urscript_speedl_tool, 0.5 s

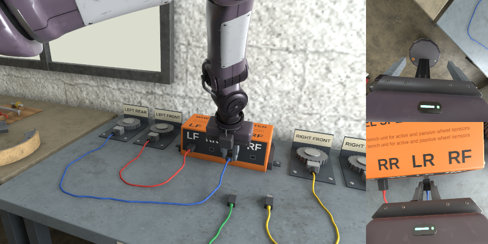R 135 371 663, 14 92 37, 93 1 -37, 18. L -490 180 428, 0 100 0, 97 0 24, 110. Base. Camera 1242, 0 38 92, 100 -1 0

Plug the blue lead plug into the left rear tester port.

speedl(in_tool([0.028, 0.000, 0.014, -0.01, 0.02, -0.01]), a=5) # right
rq_move(255) # right
speedl(in_tool([0.000, 0.000, 0.000, 0.00, 0.00, 0.00]), a=5) # left
rq_move(0) # left
set_base([0.000, 0.000, -0.002])
